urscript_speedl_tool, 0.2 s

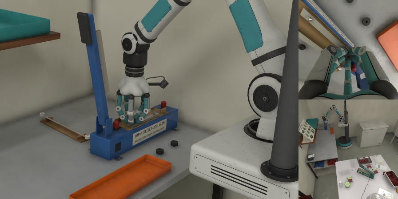R -25 598 1503, 0 100 0, -68 0 -73, 19, tips 0 -17 146, 16 -7 146, 10 15 146, -12 14 146, -16 -5 146. Base. Camera 1498, 2 33 94, 100 -5 0

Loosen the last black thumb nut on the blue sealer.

speedl(in_tool([0.003, 0.001, -0.001, 0.00, 0.01, -1.96]), a=5)
rq_move(248)
set_thumb([0.000, 0.000, 0.000])
set_index([0.000, 0.000, 0.000])
set_middle([0.000, 0.000, 0.000])
set_ring([0.000, 0.000, 0.000])
set_little([0.000, 0.000, 0.000])
set_base([0.000, 0.000, 0.00])
